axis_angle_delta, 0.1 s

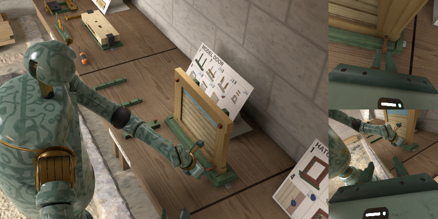R 387 -295 244, 15 93 -34, 99 -16 -1, 54. L 594 3 54, 62 17 -77, 26 -96 0, 13. Base. Camera 187 -1024 1323, 17 74 -65, 98 -22 0

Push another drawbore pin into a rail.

right position: 0.0 0.0 0.0
left position: 0.2 0.2 0.0; rotation: -0.50 0.75 0.43 0.1; gripper: 0.0
